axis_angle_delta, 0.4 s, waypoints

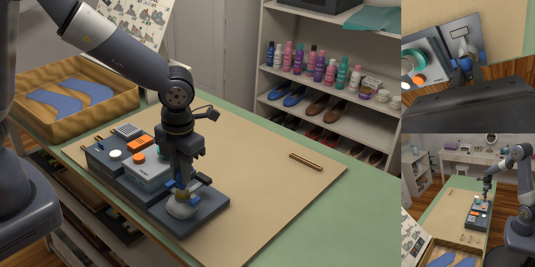R 380 -265 137, 0 0 -100, 3 -100 0, 21. Base. Camera -69 -800 716, 58 60 -56, 71 -70 -2

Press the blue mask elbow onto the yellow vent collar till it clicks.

position: 0.1 0.0 -0.2; rotation: 0.88 -0.34 0.33 0.2; gripper: 0.0
base: 0.0 0.0 0.0
